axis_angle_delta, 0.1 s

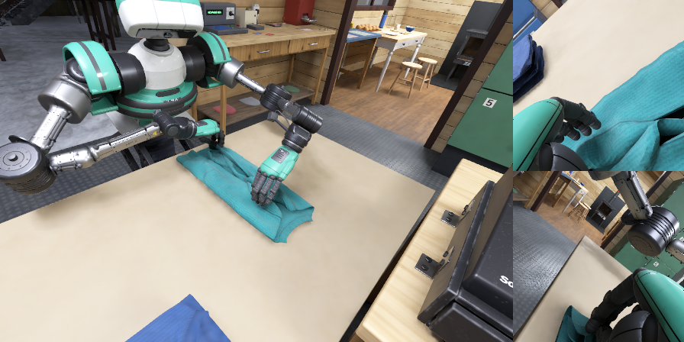R 294 62 836, 0 41 -91, -1 91 41, 0, tips 7 49 120, 20 49 123, 5 61 127, -13 52 122, -27 52 109. L 593 20 844, 0 -1 -100, 0 100 -1, 79, tips 15 -1 125, 21 -95 126, 4 -95 125, -13 -97 122, -28 -96 106. Base. Camera 924 -430 1331, -51 61 -61, 71 69 9

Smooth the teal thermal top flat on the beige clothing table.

right thumb: 1.1 2.3 -1.2; index: 0.0 -1.2 -0.6; middle: 0.0 -1.4 -0.6; ring: 0.0 -0.1 0.0; little: 0.0 0.1 0.0
left position: 0.0 0.2 -0.9; gripper: 7.5; thumb: 0.0 -0.1 -0.1; index: 0.0 0.2 0.0; middle: 0.0 0.4 0.0; ring: 0.0 0.3 0.0; little: 0.0 0.3 0.2
base: 0.0 0.0 0.0
